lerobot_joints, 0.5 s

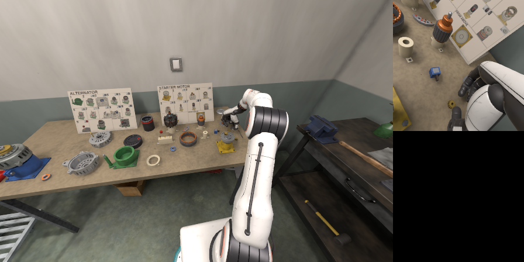R joints 26 40 71 8 64 -81, 719 -232 30, -16 -7 -98, 89 42 -17, 14, tips 24 41 155, 24 92 157, 9 61 105, -14 57 94, -30 55 84. Torso joints 430. Base. Camera 25 141 655, 74 -13 -66, -17 -98 0
{"j1.pos": 26.1, "j2.pos": 39.7, "j3.pos": 70.8, "j4.pos": 8.4, "j5.pos": 64.0, "j6.pos": -81.0, "grip.pos": 10, "thumb_x.pos": 23.9, "thumb_y.pos": 41.2, "thumb_z.pos": 154.8, "index_x.pos": 24.3, "index_y.pos": 92.0, "index_z.pos": 156.9, "middle_x.pos": 9.2, "middle_y.pos": 61.5, "middle_z.pos": 105.1, "ring_x.pos": -13.8, "ring_y.pos": 57.2, "ring_z.pos": 93.5, "little_x.pos": -30.0, "little_y.pos": 55.3, "little_z.pos": 84.5, "t1.pos": 430.0, "forward.pos": 0.0, "left.pos": 0.0, "turn_left.pos": 0.0}

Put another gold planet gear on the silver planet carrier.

{"j1.pos": 26.0, "j2.pos": 41.4, "j3.pos": 71.9, "j4.pos": 9.8, "j5.pos": 61.7, "j6.pos": -82.0, "grip.pos": 13, "thumb_x.pos": 23.9, "thumb_y.pos": 38.6, "thumb_z.pos": 153.9, "index_x.pos": 23.5, "index_y.pos": 94.4, "index_z.pos": 156.1, "middle_x.pos": 9.1, "middle_y.pos": 61.6, "middle_z.pos": 105.4, "ring_x.pos": -14.0, "ring_y.pos": 57.3, "ring_z.pos": 93.3, "little_x.pos": -30.4, "little_y.pos": 55.1, "little_z.pos": 84.3, "t1.pos": 430.0, "forward.pos": 0.0, "left.pos": 0.0, "turn_left.pos": 0.0}
